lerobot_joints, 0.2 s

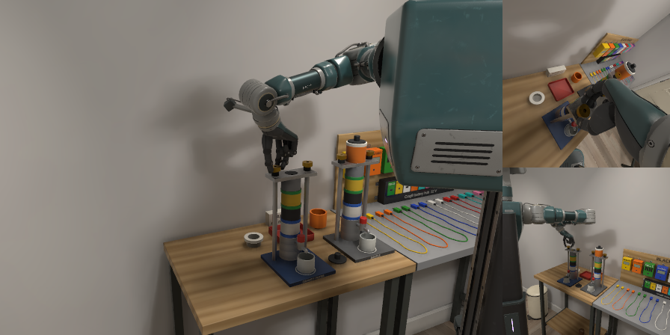R joints 77 83 -93 125 -116 112 -26, 337 -406 298, 0 1 -100, -38 -92 -1, 31, tips 14 24 124, 24 70 125, 7 70 125, -10 41 66, -21 39 59. Torso joints 857. Base. Camera 169 578 595, 22 -93 -29, -97 -23 -1
{"j1.pos": 77.4, "j2.pos": 83.1, "j3.pos": -92.9, "j4.pos": 125.2, "j5.pos": -115.6, "j6.pos": 111.7, "j7.pos": -25.7, "grip.pos": 33, "thumb_x.pos": 14.5, "thumb_y.pos": 23.7, "thumb_z.pos": 124.3, "index_x.pos": 23.9, "index_y.pos": 70.4, "index_z.pos": 125.0, "middle_x.pos": 6.5, "middle_y.pos": 69.9, "middle_z.pos": 125.4, "ring_x.pos": -9.9, "ring_y.pos": 40.6, "ring_z.pos": 66.0, "little_x.pos": -21.2, "little_y.pos": 38.8, "little_z.pos": 59.4, "t1.pos": 857.5, "forward.pos": 0.0, "left.pos": 0.0, "turn_left.pos": 0.0}

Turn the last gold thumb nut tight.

{"j1.pos": 75.3, "j2.pos": 91.1, "j3.pos": -93.7, "j4.pos": 134.0, "j5.pos": -131.7, "j6.pos": 99.7, "j7.pos": -51.1, "grip.pos": 33, "thumb_x.pos": 14.6, "thumb_y.pos": 23.9, "thumb_z.pos": 124.3, "index_x.pos": 24.0, "index_y.pos": 70.5, "index_z.pos": 124.9, "middle_x.pos": 6.5, "middle_y.pos": 69.8, "middle_z.pos": 125.4, "ring_x.pos": -9.9, "ring_y.pos": 40.6, "ring_z.pos": 65.6, "little_x.pos": -21.0, "little_y.pos": 38.8, "little_z.pos": 59.0, "t1.pos": 857.5, "forward.pos": 0.0, "left.pos": 0.0, "turn_left.pos": 0.0}
